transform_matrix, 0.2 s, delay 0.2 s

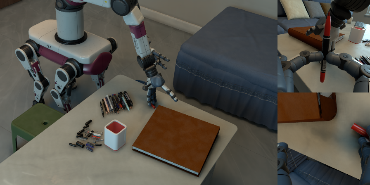R 767 -124 59, 54 0 -84, -84 -1 -54, 126, tips 0 -76 145, 23 78 145, 0 70 148, -23 74 147. L 609 -3 150, 70 -71 0, -71 -70 0, 3, tips 0 13 129, 23 -89 140, 0 -8 132, -23 -77 145. Camera 1419 -1467 1240, -41 68 -61, 83 55 6
right matrix: 0.005 -0.843 0.538 0.767 -1.000 -0.007 -0.001 -0.124 0.004 -0.538 -0.843 0.059; gripper: 0.126; thumb: 0.000 -0.076 0.145; index: 0.023 0.078 0.145; middle: 0.000 0.070 0.148; ring: -0.023 0.074 0.147
left matrix: 0.006 -0.710 0.704 0.609 0.000 -0.704 -0.710 -0.003 1.000 0.004 -0.004 0.150; gripper: 0.003; thumb: 0.000 0.013 0.129; index: 0.023 -0.089 0.140; middle: 0.000 -0.008 0.132; ring: -0.023 -0.077 0.145

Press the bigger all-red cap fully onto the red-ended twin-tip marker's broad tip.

right matrix: -0.001 -0.849 0.529 0.764 -1.000 -0.002 -0.004 -0.124 0.004 -0.529 -0.849 0.075; index: 0.023 0.074 0.146; middle: 0.000 0.075 0.146
left matrix: 0.006 -0.710 0.704 0.609 -0.001 -0.704 -0.710 -0.003 1.000 0.004 -0.005 0.150; gripper: 0.000; thumb: 0.000 0.003 0.122; index: 0.023 -0.090 0.139; middle: 0.000 0.006 0.124; ring: -0.023 -0.077 0.146
